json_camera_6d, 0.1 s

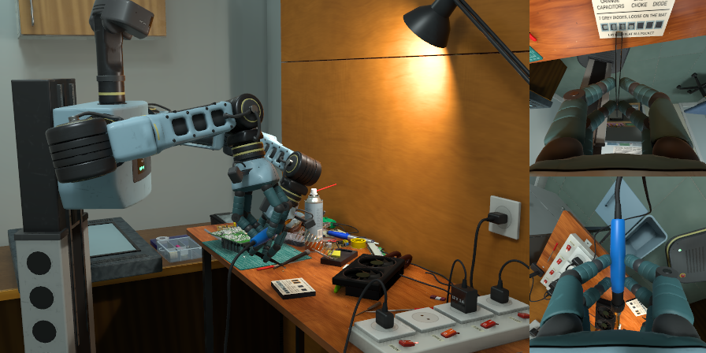R 3 100 1111, 22 98 0, -91 21 37, 13, tips 18 -14 131, 19 15 130, -19 15 130, -19 -15 130. L -12 178 1417, -45 89 8, 21 19 -96, 3, tips 19 10 132, 19 -10 132, -19 -9 131, -19 7 130. Base. Camera 517, -1 -98 -17
{"right": {"position": [0.003, 0.100, 1.111], "rotation": [-0.358, 0.079, -0.930, -0.907, 0.206, 0.367], "gripper": 0.013, "thumb": [0.018, -0.014, 0.131], "index": [0.019, 0.015, 0.130], "middle": [-0.019, 0.015, 0.130], "ring": [-0.019, -0.015, 0.130]}, "left": {"position": [-0.012, 0.178, 1.417], "rotation": [0.864, 0.419, 0.277, 0.214, 0.193, -0.958], "gripper": 0.003, "thumb": [0.019, 0.010, 0.132], "index": [0.019, -0.010, 0.132], "middle": [-0.019, -0.009, 0.131], "ring": [-0.019, 0.007, 0.130]}, "base": [0.000, 0.000, 0.000]}

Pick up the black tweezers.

{"right": {"position": [0.003, 0.100, 1.111], "rotation": [-0.358, 0.079, -0.930, -0.907, 0.206, 0.367], "gripper": 0.000, "thumb": [0.018, 0.009, 0.120], "index": [0.018, -0.024, 0.102], "middle": [-0.020, -0.024, 0.104], "ring": [-0.020, 0.024, 0.100]}, "left": {"position": [-0.005, 0.205, 1.392], "rotation": [0.854, 0.407, 0.325, 0.281, 0.164, -0.946], "gripper": 0.000, "thumb": [0.019, 0.008, 0.131], "index": [0.019, -0.007, 0.131], "middle": [-0.019, -0.001, 0.128], "ring": [-0.019, 0.000, 0.128]}, "base": [0.000, 0.000, 0.000]}
